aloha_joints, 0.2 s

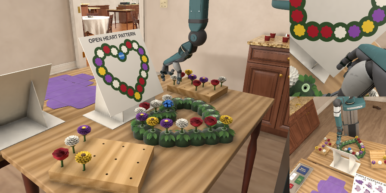R joints 31 75 107 -38 0, 477 -235 139, 0 0 -100, 85 -52 0, 42, tips 15 8 124, 15 86 126, 6 43 74. Torso joints 966. Camera 490 875 506, 9 -92 -38, -100 -9 -1
[0.546, 1.305, 1.863, -0.671, 0.006, 0.44, 0.015, 0.008, 0.124, 0.015, 0.086, 0.126, 0.006, 0.043, 0.074, 0.966]

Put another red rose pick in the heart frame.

[0.653, 1.309, 1.808, -0.626, 0.000, 0.44, 0.015, 0.008, 0.124, 0.015, 0.086, 0.125, 0.006, 0.043, 0.074, 0.966]
